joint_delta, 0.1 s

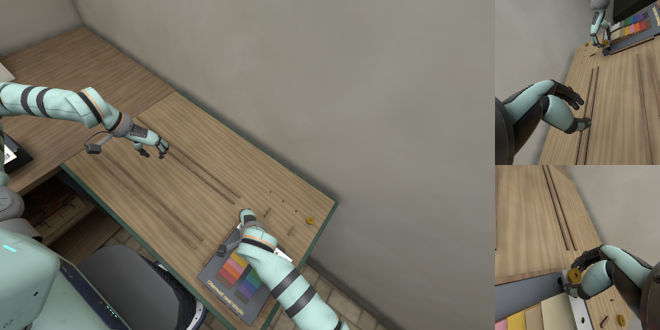R joints 71 70 -68 131 74 -67 66, 433 -130 919, -2 -2 -100, 79 61 -2, 28, tips 12 20 104, 20 61 105, 5 60 105. L joints 52 84 -29 135 107 -75 41, 402 198 1021, 0 0 -100, -71 71 0, 25, tips 13 -21 104, 20 -58 105, 5 -58 105. Torso joints 228. Base. Camera 242 -193 1599, 47 24 -85, 61 -79 11

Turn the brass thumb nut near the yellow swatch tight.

R504517500415723641001501t500499500i500500500m500500500 L500500500499500500499501t500500500m500500500 B500500500
